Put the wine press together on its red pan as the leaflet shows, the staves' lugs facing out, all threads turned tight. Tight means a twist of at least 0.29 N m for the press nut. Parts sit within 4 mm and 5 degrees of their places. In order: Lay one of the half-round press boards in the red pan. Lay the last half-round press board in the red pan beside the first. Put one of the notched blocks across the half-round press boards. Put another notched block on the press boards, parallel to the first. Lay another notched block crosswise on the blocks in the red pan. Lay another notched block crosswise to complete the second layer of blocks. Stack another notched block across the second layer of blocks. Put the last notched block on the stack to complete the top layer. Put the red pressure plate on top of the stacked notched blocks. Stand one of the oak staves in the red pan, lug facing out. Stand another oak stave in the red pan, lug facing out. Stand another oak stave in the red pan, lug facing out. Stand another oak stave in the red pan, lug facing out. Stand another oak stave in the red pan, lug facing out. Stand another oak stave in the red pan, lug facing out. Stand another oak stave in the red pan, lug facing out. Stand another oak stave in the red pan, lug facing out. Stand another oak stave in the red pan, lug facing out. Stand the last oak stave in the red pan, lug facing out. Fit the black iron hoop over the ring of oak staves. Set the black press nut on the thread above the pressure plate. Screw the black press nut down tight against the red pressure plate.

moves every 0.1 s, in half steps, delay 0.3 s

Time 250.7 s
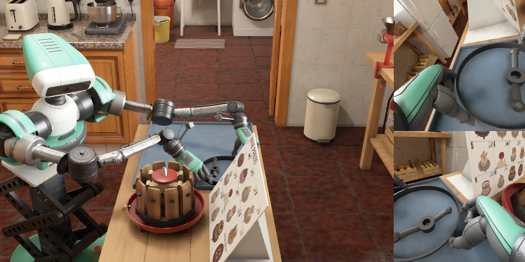C527 R507747645540588527558499419041t513508624i514584625m506544575r490540566l478539560e405706600 L544747673488599491441500581071t514512623i512396624m507456575r490460566l478461560e462717726

Rt506501500i504500500 Lt505500500i507500501
Rt507501500 Lt506500500i508501501
Rt507502501 Lt507500501i509501502
Rt508502501i505500501 Lt507500501i510502502
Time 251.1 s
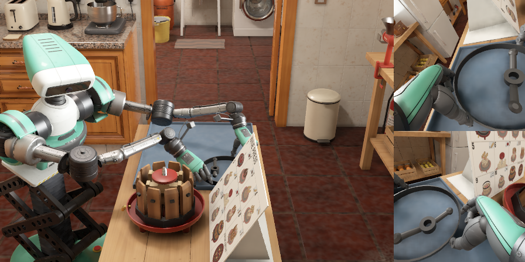C527 R507747645539588527558499418041t511508624i513584625m506544575r490540566l478539560e405706601 L544747672488599491440500580073t511512622i510393622m507456575r490460566l478461560e462718727

Lt507499501i510502502
Rt509502500 Lt508498501i511504503
R505492509t509502500i505499501 L492494491i511505503
R505480509t510502500 L492482491t508498501i511506503
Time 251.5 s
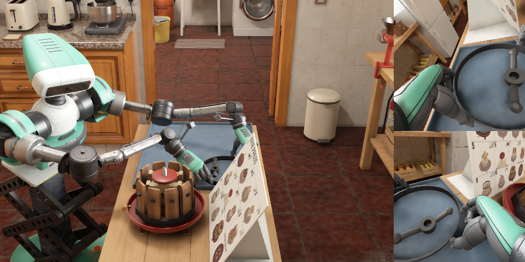C527 R507747645539588527558499418041t512508624i514585625m506544575r490540566l478539560e405706601 L544747672488599491440500580075t513513622i512391622m507456575r490460566l478461560e462718727

R507458508 L489462490i510507503
R504436507e504462502 L486440487
R499414503t510503501e501440495 L481420483i510508504
R494398494501496497500i505499501e500430488 L477404476t508497501
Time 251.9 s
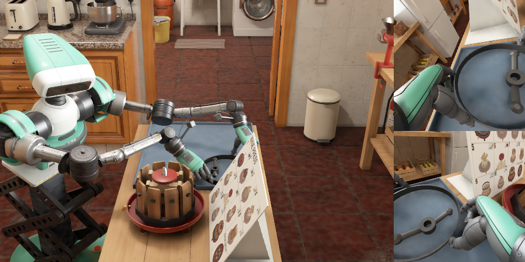C527 R507745645539588526558499418041t513509624i514585625m506544575r490540566l478539560e405706601 L544745673488599491440500580075t514513623i514391622m507456575r490460566l478461560e462718726

R491392484t511503501e490426478 L470398469498504501500i510509504
R486390476502494499500t508502500i503499500e484432472 L462394459t508497501i510510504
R475394466502494499500t503506500i501494500m500500498r500500499l501500499e476444463 L453400451501504502500t509496501i510510504
R468404456501494497500t503508500i501493500m500500497r500500497l501500497e471462454 L445406442501502502500i510511504
